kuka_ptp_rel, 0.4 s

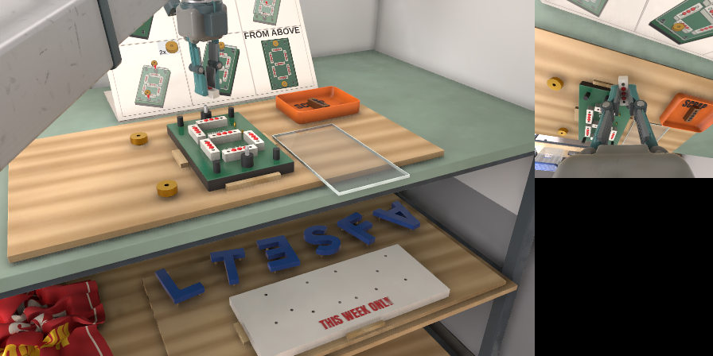R joints -52 99 231 231 0 -99 -55, 607 722 77, 0 0 -100, 95 31 0, 13. Torso joints 523. Base. Camera 359 -74 347, 36 80 -48, 91 -42 -1

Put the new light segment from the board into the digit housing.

PTP_REL {A1 4.08, A2 0.60, A3 -28.3, A4 -28.2, A5 0.01, A6 -0.40, A7 9.84}
GRIP(6.9)
